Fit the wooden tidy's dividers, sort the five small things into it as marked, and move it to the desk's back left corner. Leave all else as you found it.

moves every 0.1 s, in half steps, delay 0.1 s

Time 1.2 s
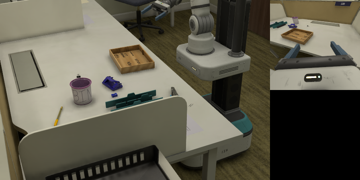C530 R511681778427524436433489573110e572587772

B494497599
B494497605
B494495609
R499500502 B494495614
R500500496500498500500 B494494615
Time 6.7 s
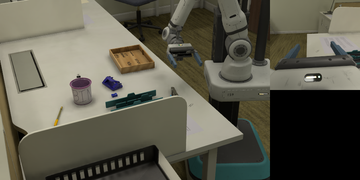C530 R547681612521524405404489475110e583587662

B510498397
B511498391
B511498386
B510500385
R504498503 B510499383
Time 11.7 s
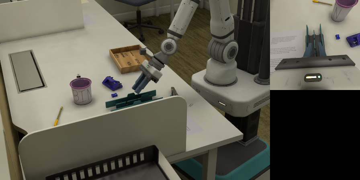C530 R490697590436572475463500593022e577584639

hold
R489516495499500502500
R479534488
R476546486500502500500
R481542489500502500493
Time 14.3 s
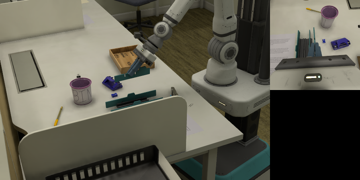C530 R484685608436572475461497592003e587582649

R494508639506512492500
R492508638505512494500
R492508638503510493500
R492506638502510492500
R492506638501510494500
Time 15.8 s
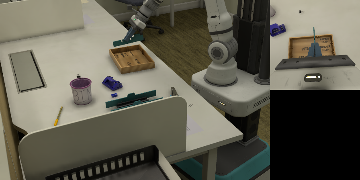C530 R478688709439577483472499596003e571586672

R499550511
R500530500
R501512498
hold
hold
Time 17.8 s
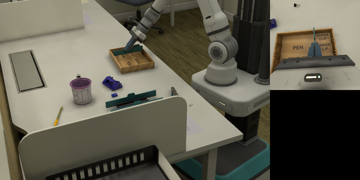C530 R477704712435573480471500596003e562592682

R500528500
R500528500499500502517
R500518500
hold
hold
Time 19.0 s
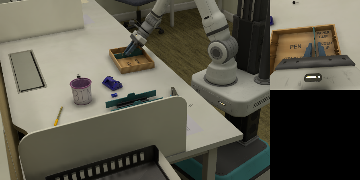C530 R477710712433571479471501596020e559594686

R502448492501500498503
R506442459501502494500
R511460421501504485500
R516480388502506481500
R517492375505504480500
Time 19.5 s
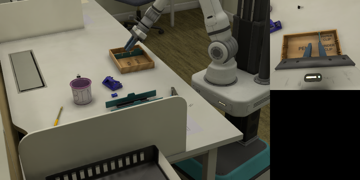C530 R478700704437575480472502596023e566589676

R518498369506502483500
R516496368506500487500
R517496366506500492500
R514496367507498494500
R515494367505496498500
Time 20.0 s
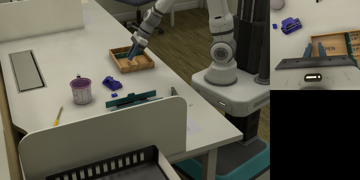C530 R483699671447583486475500597023e576583659

R513494366505494504500
R513494366503494508500
R513494366500492509500
R512492364498492510500
R512490364494492513500
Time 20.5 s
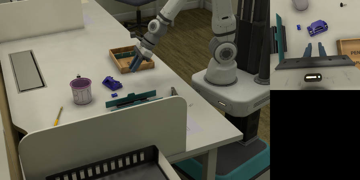C530 R486698636444582487470495595023e582582651

R510488363490492513500
R509488369487492514500
R508492391485492513500
R506492417487494509500
R503494453
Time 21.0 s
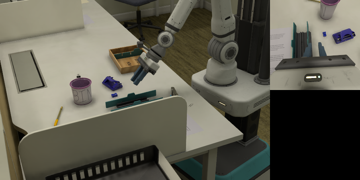C530 R488696606437575479465497594023e581583645

hold
hold
hold
hold
R487516496
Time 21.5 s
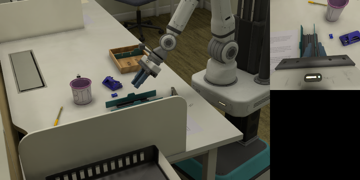C530 R489696598436572475464500593023e580583643

R474532490
R470544488
R477542491499500502492
R487538496
R493534497
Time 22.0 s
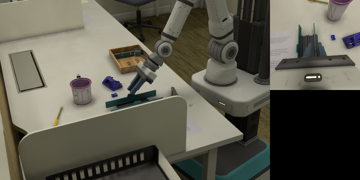C530 R484703596435572475464500593023e570586638

R498520499
hold
R502500501
R502500501498500499485
hold
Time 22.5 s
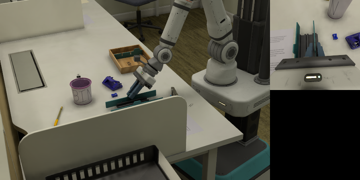C530 R483708596435572475464500593015e565587635

hold
hold
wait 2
R500472500
R500446500
R499434502502502501500
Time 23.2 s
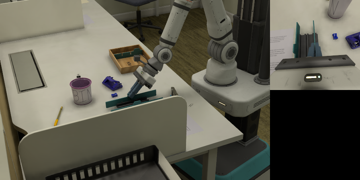C530 R483707596435572474464501593003e567587636

R498444504502504501500
R498456504500506500500
R499466506500510500500
R498472508501512498500
R499472511501514498500
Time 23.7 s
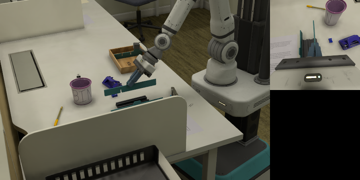C530 R483693597434572477468501595003e577583642

R501468527500518500500
R500466547500522500500
R500472575501534498500
R498482601501548498500
R501494623501556498500
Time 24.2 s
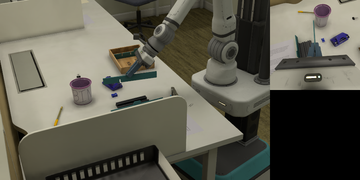C530 R483685606432572489486501599003e585582647

R503498639501556498500
R502500645501556498500
R503500648501556498500
R504502646501558498500
R506500645501558498500
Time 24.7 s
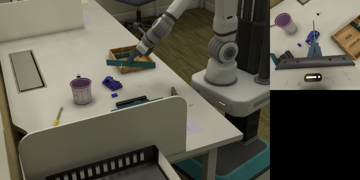C530 R483684640436574522533501594003e589581650

R504500644501558498500
R505500644501556498500
R505500644501556498500
R508500641500558500500
R510502633500558500500
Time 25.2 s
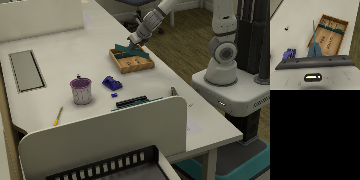C530 R485685673453575546570501571003e584582652

R509508622500556500500
R505524596501546498500
R503544568500532500500
R501554536502516501500
R500552513
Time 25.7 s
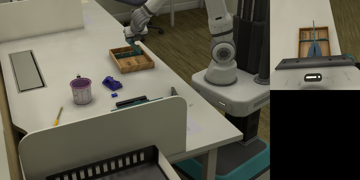C530 R487689704479576562595500531003e569585656

R502532501
hold
R500500500
hold
hold
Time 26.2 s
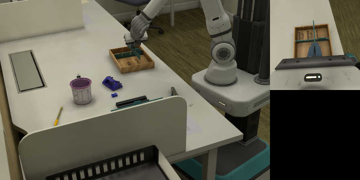C530 R487696705481575563596501529003e564586658

hold
R500504500
R500510500
R500518500
R500520500
R498516504
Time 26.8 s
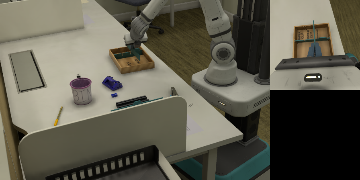C530 R487698705481576563596501529003e562587658

R499508506
R500508504504500502500
R500510500505500503500
R501510498505500503500
hold
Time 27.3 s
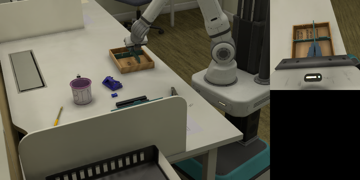C530 R487702706480574564596501529003e559588658

hold
hold
R498510499503498499500
R498522499504498500500
R499530497
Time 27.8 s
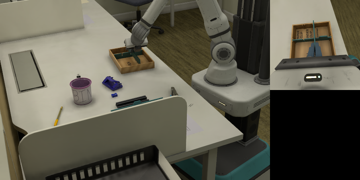C530 R487703706479573565596501530003e558589658

R501528498500500500517
R500518500
hold
hold
hold
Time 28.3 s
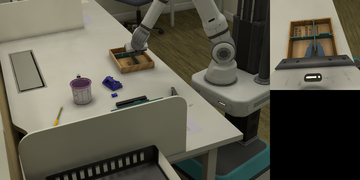C530 R487708706479572566595500530020e553591659

hold
hold
hold
hold
R501476498
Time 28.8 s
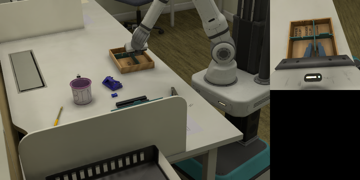C530 R487708706479572566595500530020e553591659

R502454492500498500500
R502450459500484500500
R503466424500470500500
R504480393500458500500
R507490379500452500500
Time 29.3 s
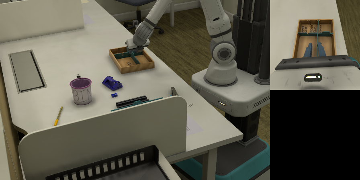C530 R487699695470572563590500543020e563587655

R506496372500450500500
R505496369500450500500
R505496369498450499500
R507498368498450499500
R508498367498448499500
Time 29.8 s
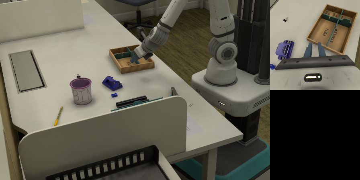C530 R488698662446572544564500577020e576583649

R508498367498448499500
R508496367498448499500
R509496365499450502500
R511496366499450502500
R512498364498448499500
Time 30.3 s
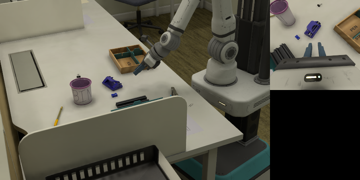C530 R491697632433572520529500596020e582582646

R511496366498448499500
R511496366498448499500
R512496368498450499500
R513496375498454499500
R511496397500460500500
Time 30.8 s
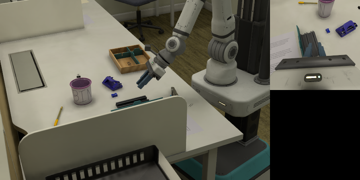C530 R494696594432572486481500598020e581583641

R508496422500470500500
R505498458498484499500
R501498483498494499500
hold
hold
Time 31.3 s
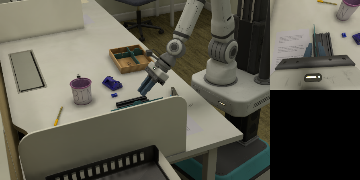C530 R496696581435572475464500593020e579584638

R485516495
R474534490
R470546488500498500500
R477542489500498500495
R487538494
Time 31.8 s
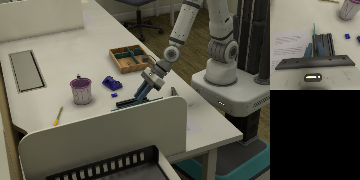C530 R491702579436572474463500593020e573586633

R495534497
R500520500
hold
hold
R500500500500500500485
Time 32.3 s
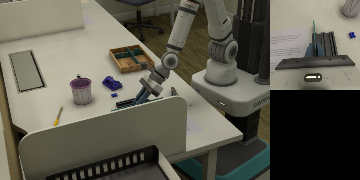C530 R490708579436572474463500593015e567588628

R499500502
hold
hold
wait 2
R500474500
R500446500
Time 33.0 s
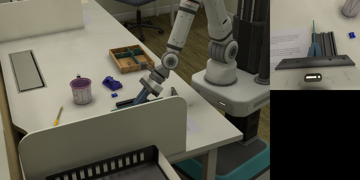C530 R490708579436572474463501593003e567588628

R500424504499494502500
R499418511499488502500
R496406527502476505500
R494402546505466507500
R489428579512460503500
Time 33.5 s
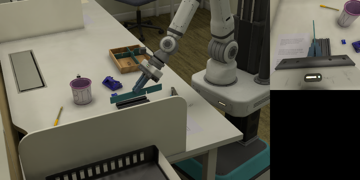C530 R489690581437571469455500589003e580583640

R485460606518462500500
R482488622520466496500
R484500627519472493500
R483506629518474491500
R483506629515474492500
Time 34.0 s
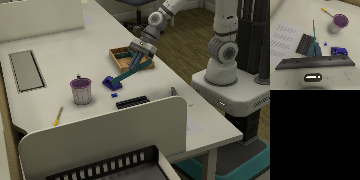C530 R486679607449576459429490570003e590581651

R484506627513472491500
R484506627511470490500
R484506627507468490500
R482504626504466491500
R482504626502464492500
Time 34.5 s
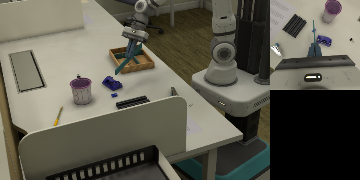C530 R482680640466583456413490548003e581582655

R483504625502462492500
R483504625499458493500
R483504625498456495500
R485506624493452497500
R486510617491450496500
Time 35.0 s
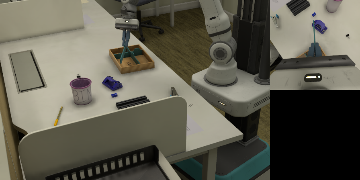C530 R478680672488584447401495515003e561588668

R489524603487452494500
R493542585486458493500
R497552556486466491500
R499554530490476493500
R500552509495486496500
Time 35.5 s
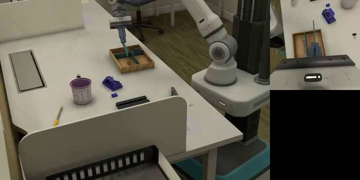C530 R476687697514577438403499476003e541605687

R501548503
R500530500
hold
hold
hold
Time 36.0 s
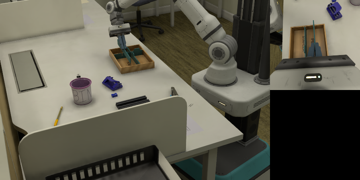C530 R476696698519576438405500470003e535610690

R500500500
hold
R500506500
R500512500498500499500
R500518500
R501518498
R502514496
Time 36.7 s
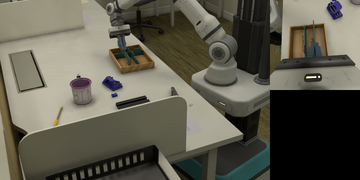C530 R476699698520575437405500470003e535611691

R501510494
R500510496496500500500
R500510500492500498500
R501508503
hold
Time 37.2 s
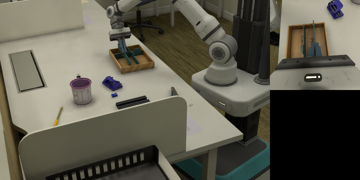C530 R476702697520573435405500470003e533613692

hold
R500500500
R500502500
R500512500498500499500
R500522500
R500528500
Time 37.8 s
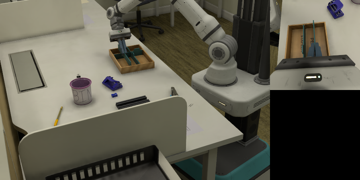C530 R477703697520573434405500470003e533614692

R500528500498500499517
R500518500
hold
R500500500
hold
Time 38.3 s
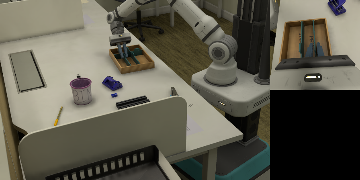C530 R476708697521571433405500470013e531617694

hold
hold
hold
hold
hold
R498472499
